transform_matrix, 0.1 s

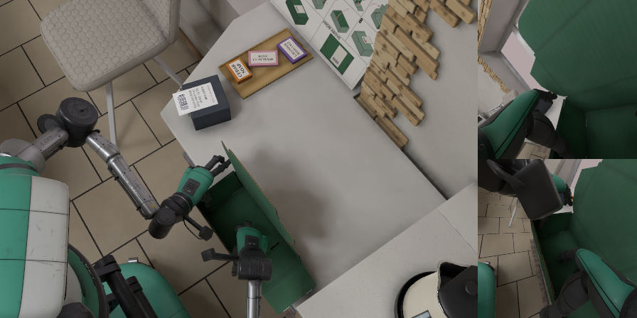R 434 -66 747, -24 7 -97, 68 73 -11, 96, tips 15 -9 123, 24 105 124, 6 107 125, -10 41 66, -21 39 60. L 486 109 786, 46 14 -88, -77 -43 -47, 96, tips 15 15 120, 25 -111 122, 6 -106 125, -10 -40 66, -22 -39 60. Base. Camera 292 -386 2041, 20 37 -90, 82 -56 -5
right matrix: -0.698 0.676 -0.236 0.434 0.681 0.728 0.074 -0.066 0.222 -0.109 -0.969 0.747; gripper: 0.096; thumb: 0.015 -0.009 0.123; index: 0.024 0.105 0.124; middle: 0.006 0.107 0.125; ring: -0.010 0.041 0.066; little: -0.021 0.039 0.060
left matrix: 0.446 -0.767 0.462 0.486 -0.890 -0.433 0.140 0.109 0.092 -0.474 -0.876 0.786; gripper: 0.096; thumb: 0.015 0.015 0.120; index: 0.025 -0.111 0.122; middle: 0.006 -0.106 0.125; ring: -0.010 -0.040 0.066; little: -0.022 -0.039 0.060
base: 0.000 0.000 0.000

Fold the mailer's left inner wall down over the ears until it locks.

right matrix: -0.691 0.666 -0.281 0.431 0.684 0.728 0.043 -0.068 0.233 -0.162 -0.959 0.735; thumb: 0.014 -0.007 0.123; index: 0.024 0.106 0.124; middle: 0.003 0.113 0.125; little: -0.020 0.038 0.061
left matrix: 0.476 -0.755 0.451 0.486 -0.875 -0.456 0.161 0.113 0.085 -0.472 -0.878 0.784; thumb: 0.009 0.015 0.119; index: 0.025 -0.113 0.121; little: -0.021 -0.039 0.060
base: 0.000 0.000 -0.001
